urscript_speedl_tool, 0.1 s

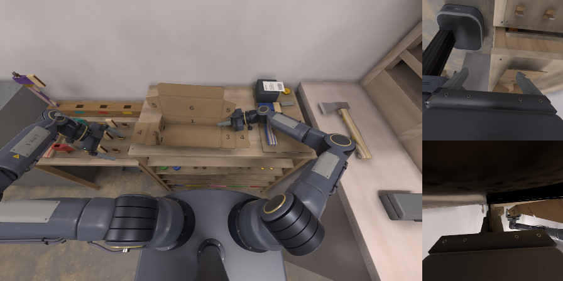R 46 662 490, -94 34 2, -2 -1 -100, 3. L -425 618 329, 57 82 0, 1 -1 100, 110. Base. Head 1 60. Camera 693, 0 86 50, 100 0 0

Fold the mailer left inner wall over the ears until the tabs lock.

speedl(in_tool([0.000, 0.000, 0.000, 0.00, 0.00, 0.00]), a=5) # right
rq_move(255) # right
speedl(in_tool([0.024, -0.011, 0.127, 0.00, 0.00, 0.00]), a=5) # left
rq_move(0) # left
set_base([0.000, 0.000, 0.00])
set_head([0.00, 0.00])
